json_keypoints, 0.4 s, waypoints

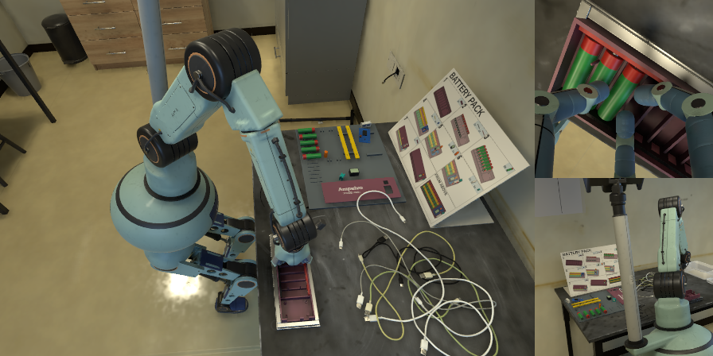R 264 -242 41, 0 26 -97, 0 -97 -26, 24, tips 0 -24 146, 16 10 145, -15 10 144. Base. Camera 213 -659 880, 1 64 -77, 100 -6 -5
{"arm": {"points": [263.9, -272.2, 156.9, 263.9, -220.1, 46.5, 264.1, -263.0, 35.2], "thumb": [0.0, -23.8, 146.1], "index": [15.7, 10.4, 144.6], "middle": [-14.7, 10.1, 144.3]}, "base": [0.0, 0.0, 0.000]}

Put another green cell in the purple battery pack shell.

{"arm": {"points": [265.3, -265.6, 188.3, 265.3, -211.4, 78.5, 265.4, -258.6, 66.1], "thumb": [0.0, -23.2, 146.2], "index": [19.9, 11.3, 145.4], "middle": [-19.7, 11.8, 146.1]}, "base": [0.0, 0.2, 0.000]}
